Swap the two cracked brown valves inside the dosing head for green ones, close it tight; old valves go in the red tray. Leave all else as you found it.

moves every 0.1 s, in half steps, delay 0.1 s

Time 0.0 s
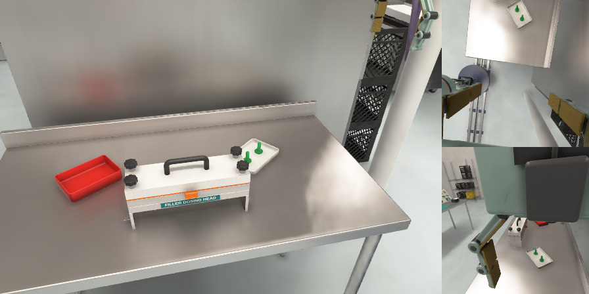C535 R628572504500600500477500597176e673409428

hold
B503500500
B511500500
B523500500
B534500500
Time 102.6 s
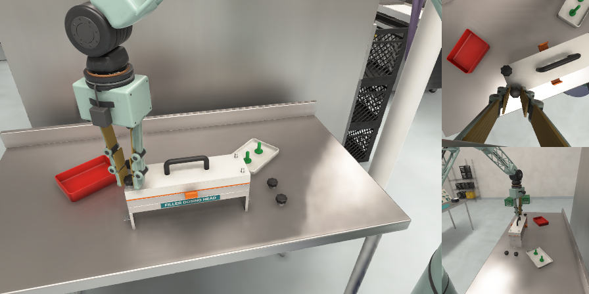C535 R446620398500600500598500479030e541471373

R499500498498420501500
R500500500500418500500
R500500500500418500500
R500500500500418500500
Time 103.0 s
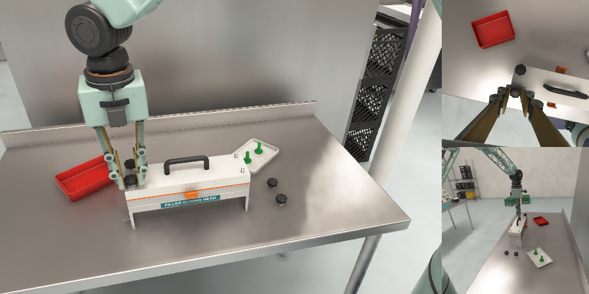C535 R446620398500600500592500538030e541471373

R499500498500418500500
R499500498500420500500
R500500500500420500500
R502500499500418500500
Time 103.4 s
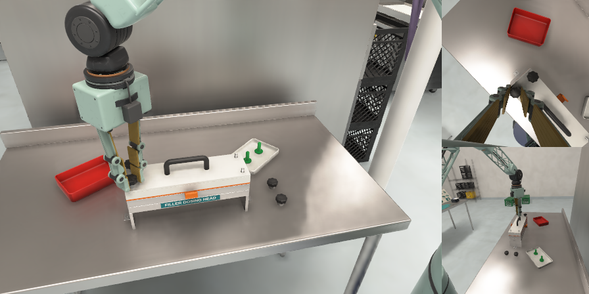C535 R446620398500600500554500584030e541471373

R502500499500418500500
R500500500500418500500
R500500500500420500500
R500500500500420500500
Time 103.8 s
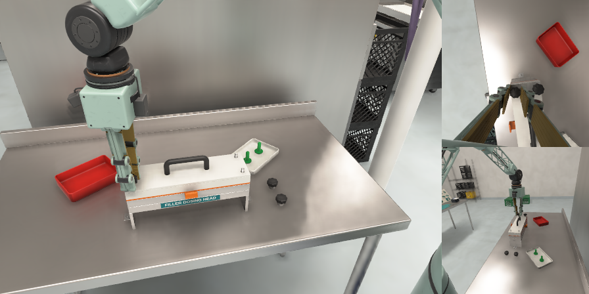C535 R446620398500600500496500600030e541470373

R500500500500418500500
R500500500500418500500
R500500500500420500500
R500500500500420500500
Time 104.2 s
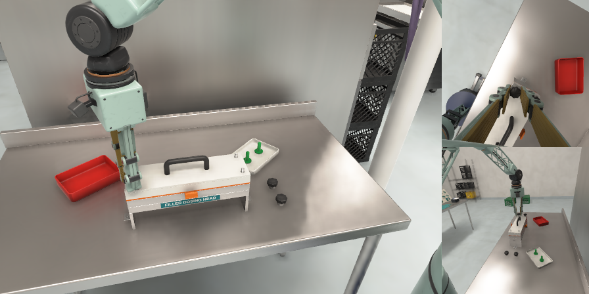C535 R446620398500600500440500580030e542470373

R500500500500418500500
R500500500500418500500
R500500500500418500500
R500500500500418500500
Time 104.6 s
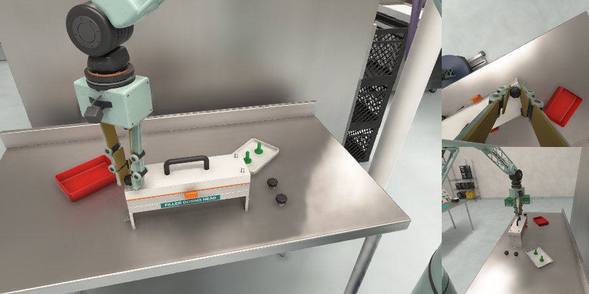C535 R446620398500600500405500532030e542470373

R500500500500420500500
R500500500500420500500
R500500500500418500500
R500500500500418500500
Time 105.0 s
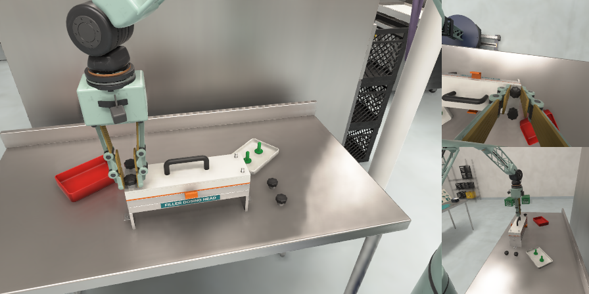C535 R446620398500600500404500472030e542470373

R500500500500418500500
R500500500500420500500
R500500500500426500500
R500500500500452500500
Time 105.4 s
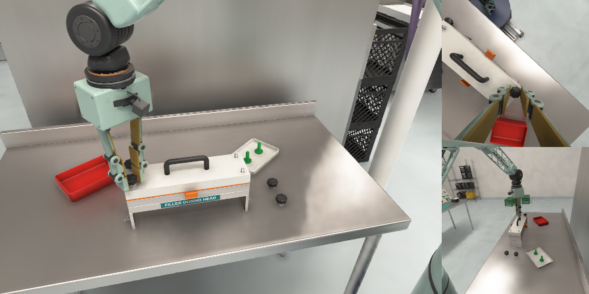C535 R446620398500600500437500422030e542470373

hold
hold
hold
R500500500500534500510
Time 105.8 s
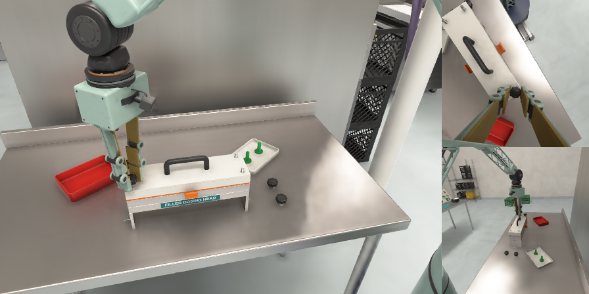C535 R446620398500600500455500411030e542470373

R500500500500568500508
R500500500500582500500
R500500500500582500500
R500500500500580500500
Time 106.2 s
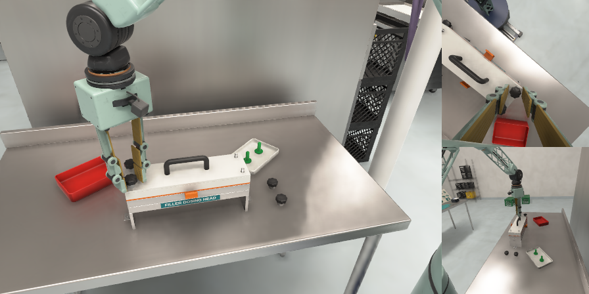C535 R446620398500600500424500435040e542470373

R500500500500580500500
R500500500500580500500
R500500500499582498500
R500500500499582498500
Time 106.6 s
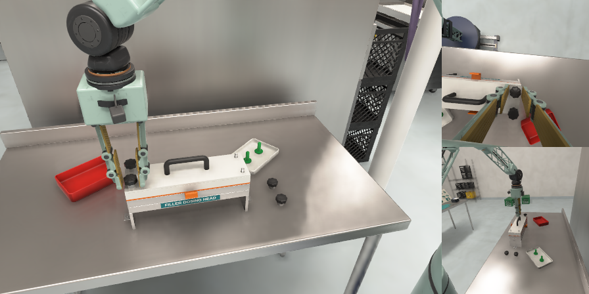C535 R446620398500600500401500489038e542470373

R498500501500580500500
R500498500500580500500
R500498500500582500500
R500500500500580500500
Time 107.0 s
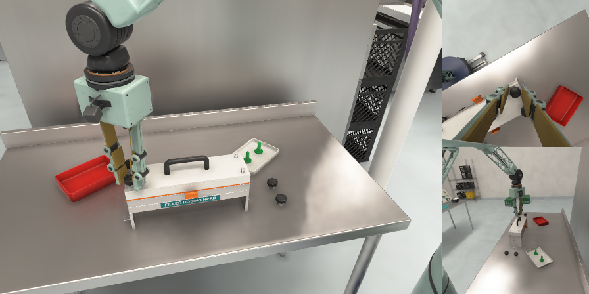C535 R446620398500600500412500548038e542470373

R500500500500580500500
R500500500500580500500
R500500500500582500500
R500500500500582500500
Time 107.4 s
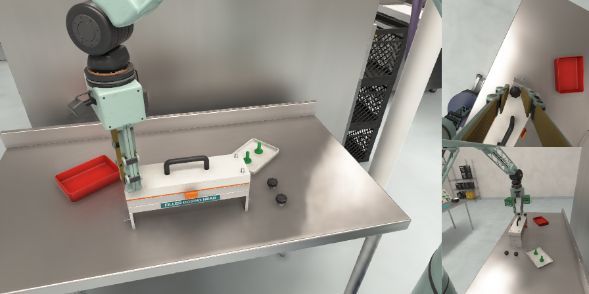C535 R446620398500600500455500589038e542470373

R500500500500580500500
R500502500500580500500
R500500500500580500500
R500500500499582498500
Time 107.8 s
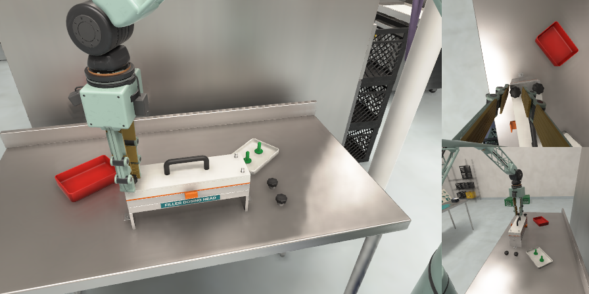C535 R446620398500600500513500599038e542470373

R500500500499582498500
R500502500500580500500
R500500500500580500500
R500498500500580500500
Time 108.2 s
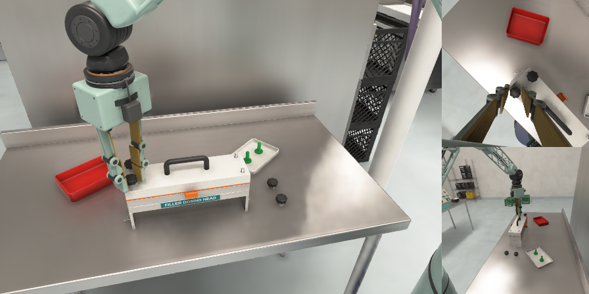C535 R446620398500600500568500574038e541471373

R500500500500582500500
R500500500500580500500
R500500500500580500500
R500500500500580500500
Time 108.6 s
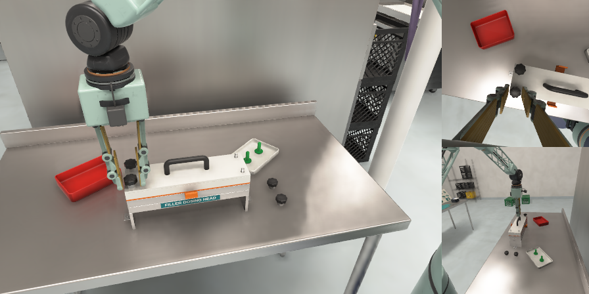C535 R446620398500600500598500522038e542470373

R500500500500582500500
R500500500500582500500
R500500500500580500500
R500500500500580500500
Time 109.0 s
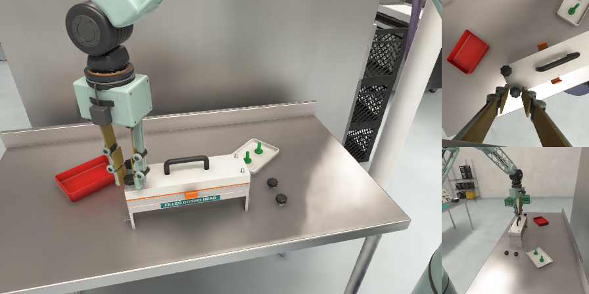C535 R446620398500600500593500463038e542470373

R500500500500580500500
R500500500500580500500
R500500500500570500462
R500500500500514500500
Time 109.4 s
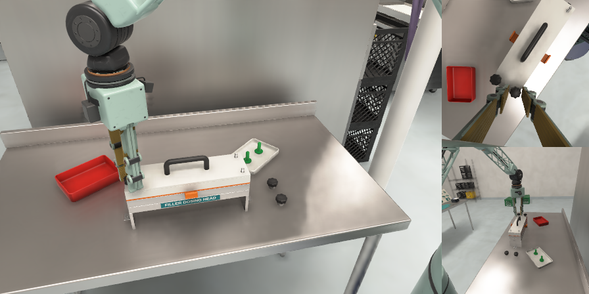C535 R446620398500600500556500417038e542470373

R500500500500454500500
R500500500500424500500
R500500500500418500500
R500500500500416500500
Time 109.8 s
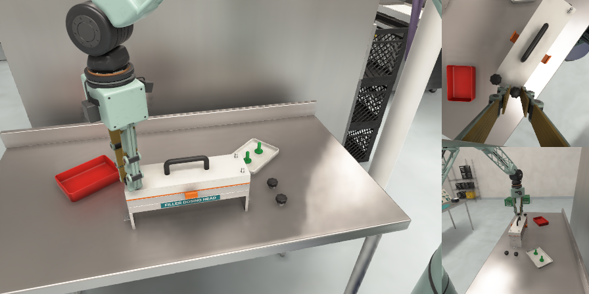C535 R446620398500600500569500427030e542470373

R500500500500418500500
R500500500500420500500
R500500500500420500500
R500500500500418500500
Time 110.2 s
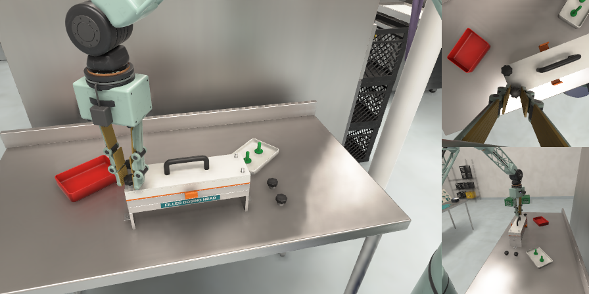C535 R446620398500600500598500480030e541470373

R500500500500418500500
R500500500500420500500
R500500500500420500500
R500500500500418500500
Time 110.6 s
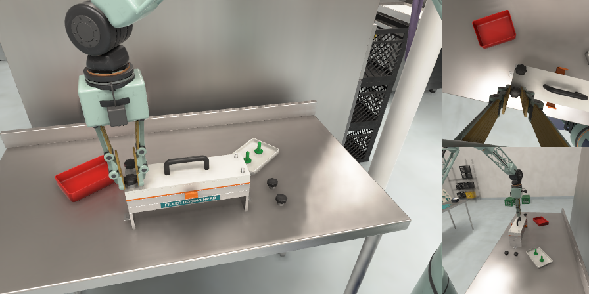C535 R446620398500600500592500539030e541470373

R500500500500418500500
R500500500500420500500
R500500500500418500500
R500500500500418500500
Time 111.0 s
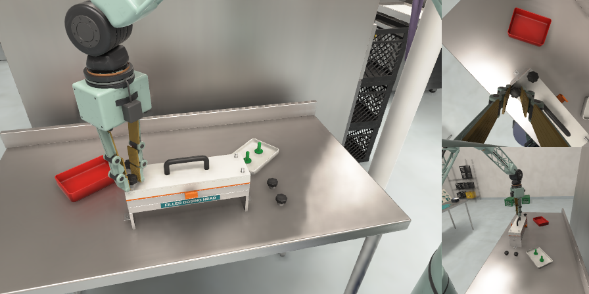C535 R446620398500600500553500585030e541470373

R500500500500420500500
R500500500500420500500
R500500500500418500500
R500500500500418500500
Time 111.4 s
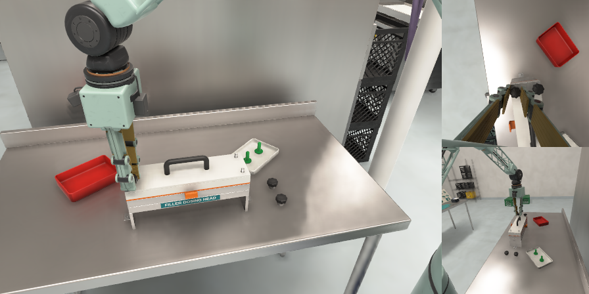C535 R446620398500600500496500600030e542470373

R500500500500420500500
R500500500500420500500
R500500500500420500500
R500500500500418500500
